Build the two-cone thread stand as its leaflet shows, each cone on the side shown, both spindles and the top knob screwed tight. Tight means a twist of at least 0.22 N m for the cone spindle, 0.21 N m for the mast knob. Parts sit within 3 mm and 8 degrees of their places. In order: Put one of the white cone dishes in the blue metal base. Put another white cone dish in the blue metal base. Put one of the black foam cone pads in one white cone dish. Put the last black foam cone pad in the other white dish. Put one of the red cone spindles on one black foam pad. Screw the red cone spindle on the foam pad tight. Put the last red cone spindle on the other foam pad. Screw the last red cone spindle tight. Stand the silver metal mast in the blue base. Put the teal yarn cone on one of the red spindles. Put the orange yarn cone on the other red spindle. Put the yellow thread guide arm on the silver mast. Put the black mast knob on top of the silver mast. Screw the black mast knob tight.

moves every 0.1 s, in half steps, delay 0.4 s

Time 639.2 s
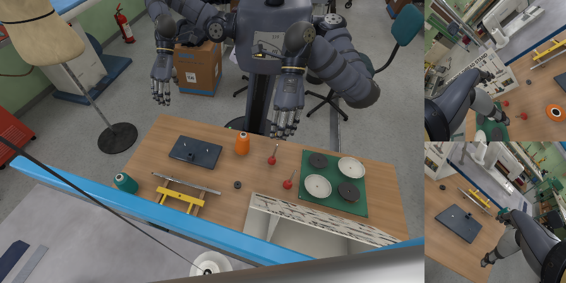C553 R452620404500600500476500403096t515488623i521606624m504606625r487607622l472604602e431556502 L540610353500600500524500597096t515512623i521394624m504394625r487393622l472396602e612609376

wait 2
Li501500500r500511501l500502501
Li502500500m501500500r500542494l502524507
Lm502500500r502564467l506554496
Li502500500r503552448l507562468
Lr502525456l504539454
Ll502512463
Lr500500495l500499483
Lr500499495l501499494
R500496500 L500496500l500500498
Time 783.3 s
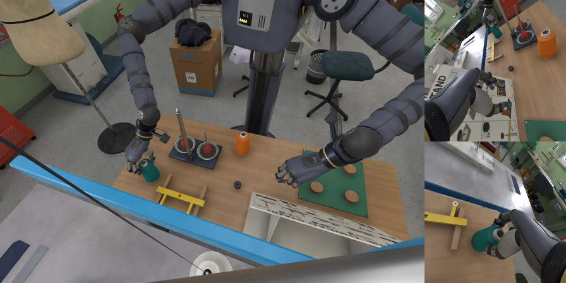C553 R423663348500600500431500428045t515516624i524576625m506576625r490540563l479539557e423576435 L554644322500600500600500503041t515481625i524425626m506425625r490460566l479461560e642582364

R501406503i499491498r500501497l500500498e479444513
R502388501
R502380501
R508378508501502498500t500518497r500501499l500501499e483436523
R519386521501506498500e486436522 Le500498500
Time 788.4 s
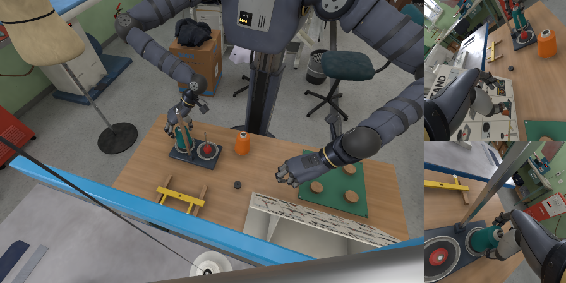C553 R457656384499600502409500459062t515508625i524585626m506585626r490540562l479539558e421573436 L553644322500600500600500503043t515482625i524425626m506424625r490460566l479461560e642582364

R453422534500450500500e452430606 L439468605500552500500
R446444540501442498500 L437470610502554501500
R448458539499444497500 L436478612502552501500
R453468534498450499500 L438492608500548500500
R456472531500454500500 L443506602500544500500
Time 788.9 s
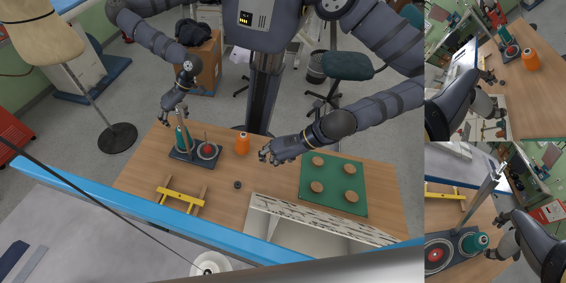C553 R454636386499600501414500450062t515508625i524585626m506585626r490540565l479539560e415560443 L543640341500600500598500482068t515495625i524412626m506412625r490460566l479461560e639585363

R462474527500456500500 L457532579502534501500
R465478524500460500500 L471550553502522501500
R468480523500466500500 L486546527500510500500
R471482522501468498500 L496532509
R474484519501470498500 L501516503
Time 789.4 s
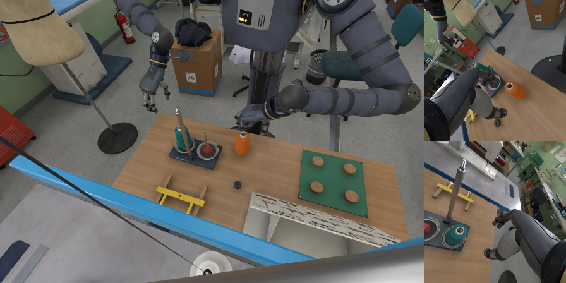C553 R440624396499600501449500414062t515508625i524585626m506585626r490540566l479539560e407550479 L525636371500600499579500439068t515495625i524412626m506412625r490460566l479461560e620600358

R473486517500472500500
R473488517500472500500
R475488517500474500500
R477488518500474500500
R478490516500474500500 L501500498
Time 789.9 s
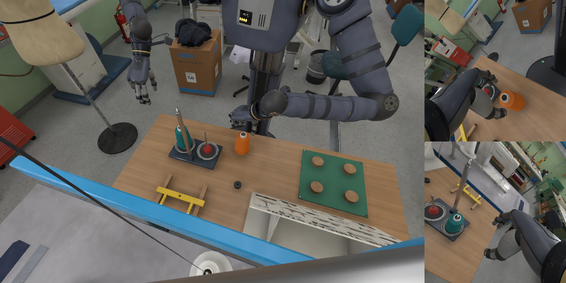C553 R431619402500600500480500402062t515508625i524585626m506585626r490540566l479539560e410549499 L521646378500600500572500431068t515495625i524412626m506412625r490460566l479461560e615606360

R476492516500474500500
R475494517500474500500
R474498519500472500500
R475502517500472500500
R478512516500476500500
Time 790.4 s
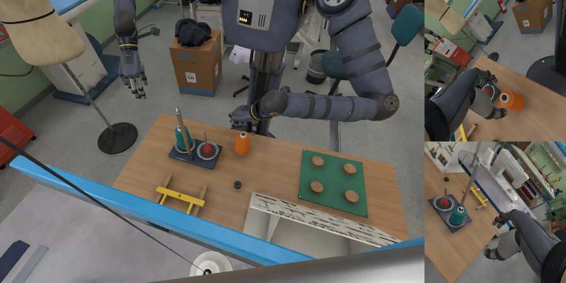C553 R424616407500600500505500400062t515508625i524585626m506585626r490540566l479539560e413550508 L521646378500600500572500431068t515495625i524412626m506412625r490460566l479461560e615606360

R481522514500480500500
R488528508502486501500
R496526505502492501500
R499516502
hold
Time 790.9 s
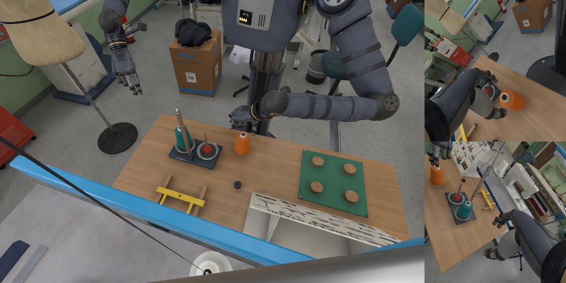C553 R418616411500600500530499405062t515508625i524585626m506585626r490540566l479539560e414551511 L521646378500600500572500431068t515495625i524412626m506412625r490460566l479461560e615606360

hold
hold
hold
L500538500500502500500
L500572500
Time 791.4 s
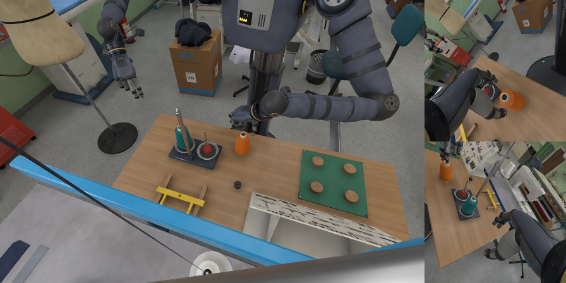C553 R416621413500600500537500407062t515508625i524585626m506585626r490540566l479539560e414552510 L521646378500600500572500431068t515495625i524412626m506412625r490460566l479461560e615606360

L499572502
L500556500t500496500i500503500m500504500
L502538501i500504500m500505500
L500522500t500496500m500505500
Lt500496500i500504500m500505500
L500502500t500496500i500504500m500505500
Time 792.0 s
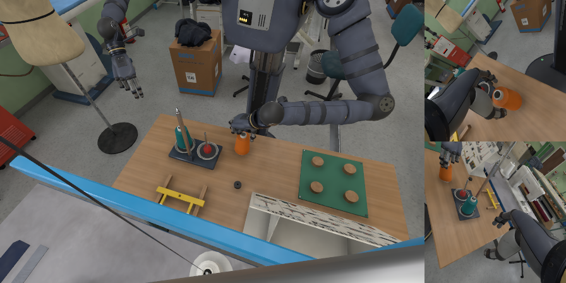C553 R416621413500600500537500407062t515508625i524585626m506585626r490540566l479539560e414552510 L521658378500600500572500430068t515495625i524412626m506412625r490460566l479461560e615609363

Lt500496500i500504500m500505500
Lt500496500i500505500m500505500
Lt500496500i500505500m500505500
Lt500496500i500505500m500505500
Lt500501500i500506500m501500500
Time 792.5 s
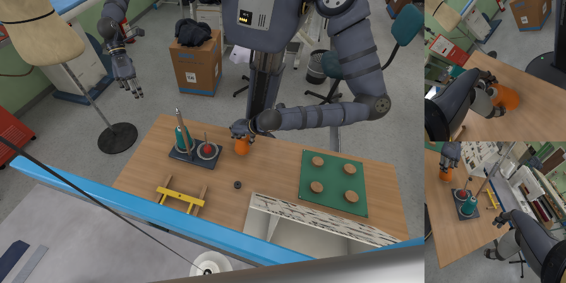C553 R416621413500600500537500407062t515508625i524585626m506585626r490540566l479539560e414552510 L521663378500600500572500430055t515488625i524418626m506420625r490460566l479461560e615611365

Lt500498500i500502500m500501500
Lt500490499i499504499m500504499r500500498l500500498
Lt501482497i499506498m499508498r500500497
Lt501481497i499508499m500508498l501500497
Lt501481497i499510499m500510498r500500497
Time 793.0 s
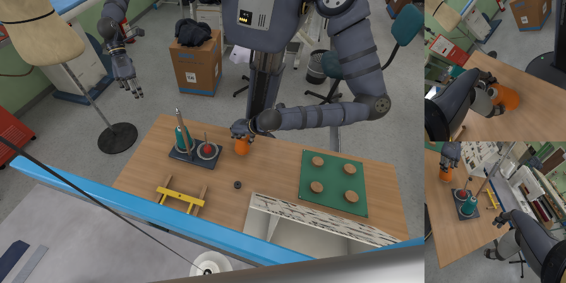C553 R416621413500600500537500407062t515508625i524585626m506585626r490540566l479539560e414552510 L521663378500600500572500430048t515487625i524424626m507424625r490460566l479461560e615611365

L500498500t501482497r500500497l501499497
L500484500i499510498
L498464499502502501500r500500497l500500498
L487436499502506501500l500500498
L472412499500512500500r500499497l500500498
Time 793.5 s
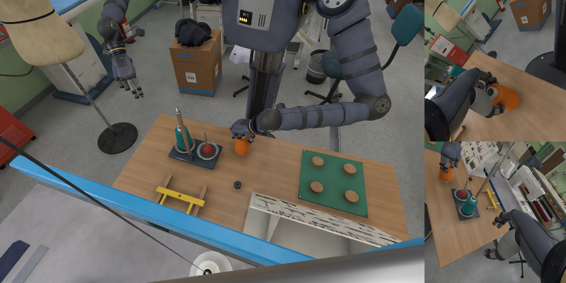C553 R416621413500600500537500407062t515508625i524585626m506585626r490540566l479539560e414552510 L521663378500600500572500430045t515484624i524424626m506425625r490460562l479460556e615611365

L448404499500524500500
L427408497501534498500l500499498
L417410495499538497500
L413412495498540499500r499499499
L415416496500540500500
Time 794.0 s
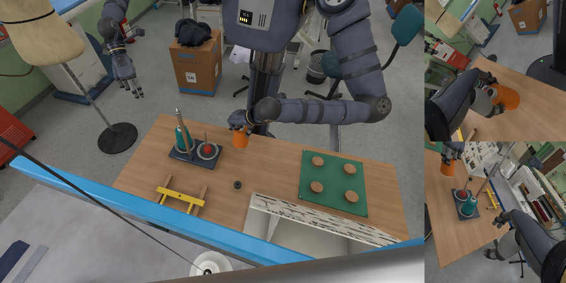C553 R416621413500600500537500407062t515508625i524585626m506585626r490540566l479539560e414552510 L517648377499600500567500425045t515484624i524425625m506425626r490460558l479460553e611608360

L417424496500540500500
L425446496500536500500r500499499l500499499
L438472497500530500500
R500500500 L464500497499518502500
L487516499499506502500
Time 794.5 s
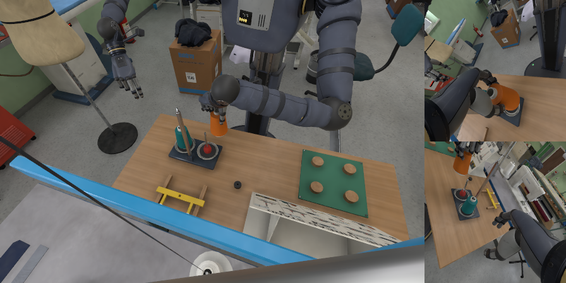C553 R416621413500600500537500407062t515508625i524585626m506585626r490540566l479539560e414552510 L494624376500600500535500406045t515484624i524425625m506425626r490459557l478459551e576602349

hold
L503502499
L500500500
hold
hold
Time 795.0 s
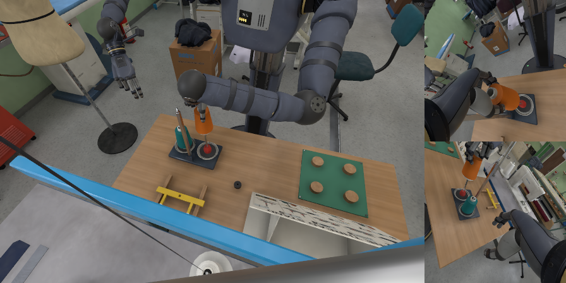C553 R416621413500600500537500407062t515508625i524585626m506585626r490540566l479539560e414552510 L482621375500600500516500401045t515484624i524425625m506425626r490458556l478458551e557595349

hold
hold
hold
hold
L501528498499500502500
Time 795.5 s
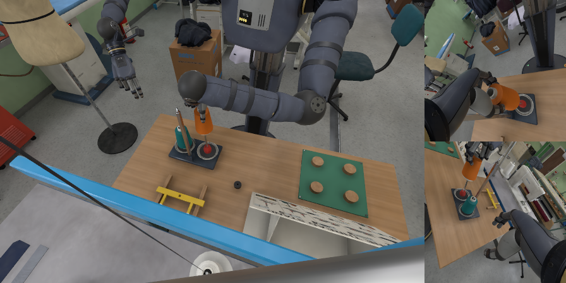C553 R416621413500600500537500407062t515508625i524585626m506585626r490540566l479539560e414552510 L482621375500600500516500401045t515484624i524425625m506425626r490458556l478458551e557595350

L503558497500500504500
L503572499
L503574499
L502574501
L500570500
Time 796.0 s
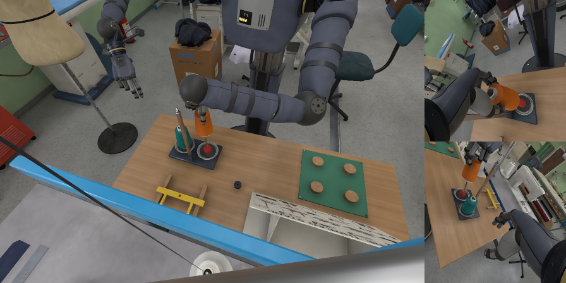C553 R416621413500600500537500407062t515508625i524585626m506585626r490540566l479539560e414552510 L482625375499600499516500401045t515484624i524425625m506425626r490458556l478458551e558596350

L500562500
L500554500
L502538501
L500522500
L500510500
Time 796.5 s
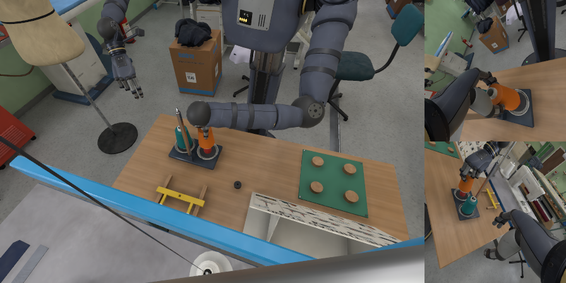C553 R416621413500600500537500407062t515508625i524585626m506585626r490540566l479539560e414552510 L483646375498600500516500401045t515484624i524425625m506425626r490458556l478458551e561604354

hold
hold
hold
hold
L499512502t500491499i499504500m500505499
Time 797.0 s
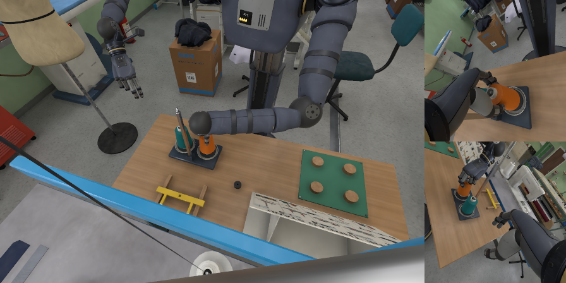C553 R416621413500600500537500407062t515508625i524585626m506585626r490540566l479539560e414552510 L483654375498600500516500401045t515484624i524425625m506425626r490458556l478458551e562607357

L499522502t499500500i500501500m500501500
L501516503t500501500i500499500m500498500
Lt500502500i500497500m500497500
Lt501503500i500496500m500496500
Lt500507500i500492500m500491500r500501502l500501501
Li500493500r500503503l501503503
Lt500503500r500501506l500501504
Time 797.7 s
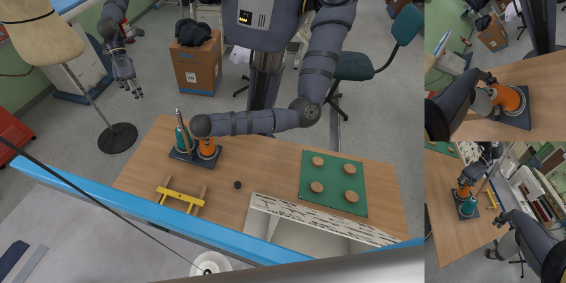C553 R416621413500600500537500407062t515508625i524585626m506585626r490540566l479539560e414552510 L483657375498600500516500401048t515487625i524424626m506424626r490458556l478458551e561608358

Lr500501504l500501503
Lt500499500r500500503l501501506
L500496500t500499500r500500502
L500482500r500500502
L501462498t500497500i500504500m500504500r500500504
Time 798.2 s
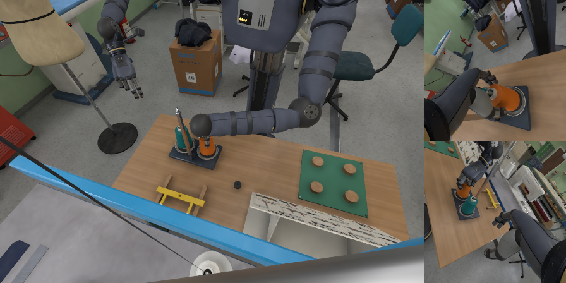C553 R416621413500600500537500407062t515508625i524585626m506585626r490540566l479539560e414552510 L483657375498600500516500401063t515493625i524415626m506415626r490460559l478460553e562608358

L503430493500496500500t500489500i500511500m500512500r500500503
L507410483500486500500t500489500i500511500m500512500
L519428462500466500500t500490500i500505500m500506500
L532458442501448498500t500497500i500504500m500504500
L537478429501440498500t500497500
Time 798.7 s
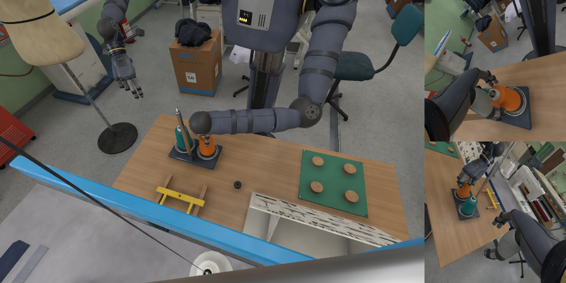C553 R416621413500600500537500407062t515508625i524585626m506585626r490540566l479539560e414552510 L483653375498600500516500401062t515492625i524415626m506415626r490460564l479461559e562607357

L537488429502440501500t500498499i499504499m500504499
L535494430502440501500t500498500i500501500m500501500
L532496431501440498500
L524496434500440500500m500499500
L518498438500440500500e549496497
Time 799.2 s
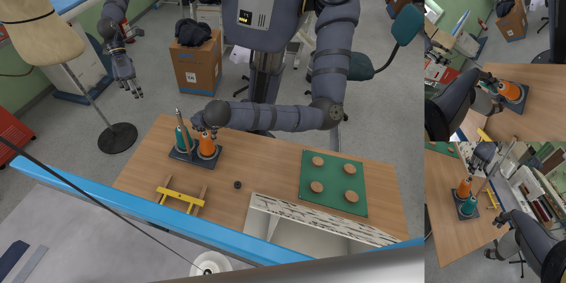C553 R416621413500600500537500407062t515508625i524585626m506585626r490540566l479539560e414552510 L489636363499600499551500414039t515480625i524427626m506427626r490460566l479461559e575603351

L509500445500440500500
L498498449498440499500
L489498456500440500500
L478500460500440500500
L468502464500440500500
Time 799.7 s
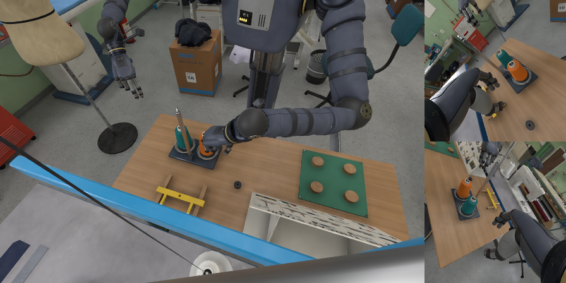C553 R416621413500600500537500407062t515508625i524585626m506585626r490540566l479539560e414552510 L497635344499600499590500456036t515478625i524428626m506428625r490460566l479461559e592603350

L459502469500440500500
L449502476500440500500
L438502482498440499500
L429504487498438499500
L424510489500438500500
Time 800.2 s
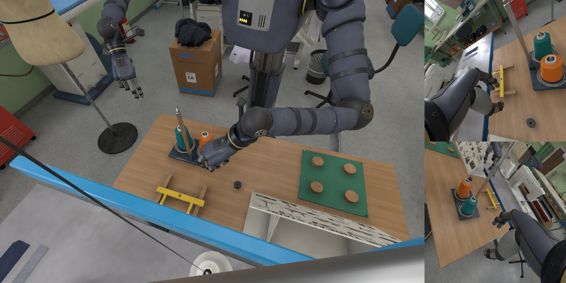C553 R416621413500600500537500407062t515508625i524585626m506585626r490540566l479539560e414552510 L492635331500600500598500518036t515478625i524428626m506428625r490460566l479461559e589606352

L422518490500440500500
L422532490498440499500
L425556492498444499500
L433578493498450499500
L455586498498466499500e432492536
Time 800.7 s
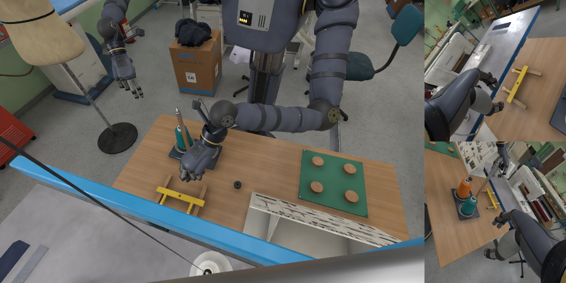C553 R416621413500600500537500407062t515508625i524585626m506585626r490540566l479539560e414552510 L476636326500600501575500566036t515478625i524428626m506428625r490460566l479461559e571609356

L476580500498482499500e463488515
L489560500498492499500e483486499
L498536499500496500500e492488494
L500516500e498494495
hold
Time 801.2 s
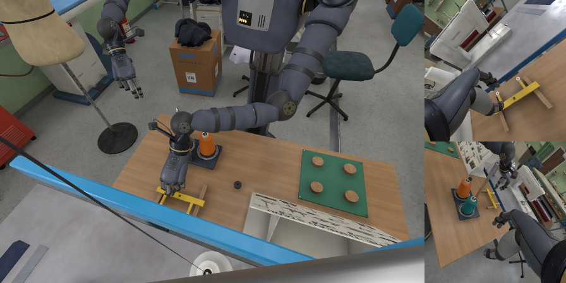C553 R416621413500600500537500407062t515508625i524585626m506585626r490540566l479539560e414552510 L457653323500600501537500593036t515478625i524428626m506428625r490460566l479461559e546608366

hold
hold
hold
L502538501e496494498
L501574503e487488501
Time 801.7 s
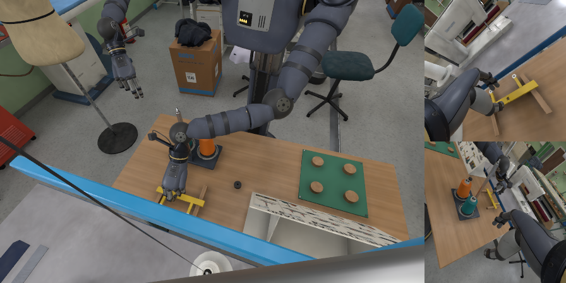C553 R416621413500600500537500407062t515508625i524585626m506585626r490540566l479539560e414553510 L456662323500600500533500594036t515478625i524428626m506428625r490460566l479461559e543606366

L500572500e480488506
L500554500t500495500i500505500m500504500e481492509
L500536500t500494500i500506500m500505500e485494509
L500520500t500494500i500506500m500505500e489496506
L501508498t500495500i500506500m500505500e497498503
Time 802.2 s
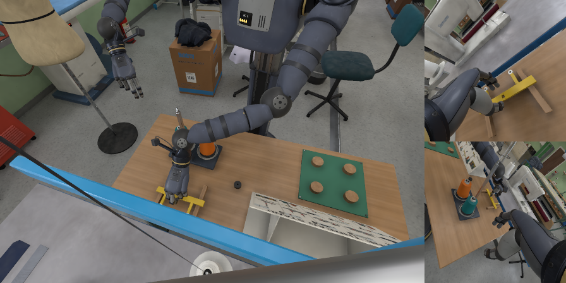C553 R416621413500600500537500407062t515508625i524585626m506585626r490540566l479539560e414553510 L456674323500600500533500594036t515478625i524428626m506428625r490460566l479461559e540604366

Lt500495500i500506500m500505500e499500502
Lt500495500i500507500m500505500
L501502503t500500499i499502500m500505500
Lt500495498i499504498m500502499
Lt501486496i498507497m500504498r500499498l500499499
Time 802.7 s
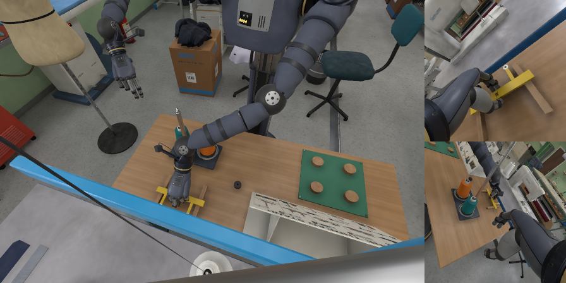C553 R416621413500600500537500407062t515508625i524585626m506585626r490540566l479539560e414553510 L456680323500600500533500594022t515471625i524436626m506434625r490460566l479461559e537603368

Lt502477493i499510496m499507496r500500497l500500497
Lt502476492i498512496m499509496l501500497
Lr500500497l501500497
Lr500500497l501499497
L500494500
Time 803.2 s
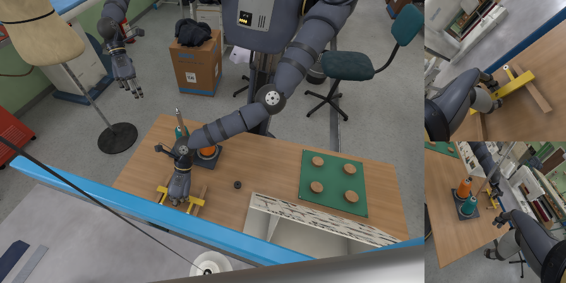C553 R416621413500600500537500407062t515508625i524585626m506585626r490540566l479539560e414553510 L456680323500600500533500594017t515470624i524438625m506438625r490460564l479461558e538603368

L499472497r500500497l500500498e511486479
L499446497l500500498e520478463
L503432499e526480461
L502432501500500500500r500499498l500499498e522482468
L494442499499502502500
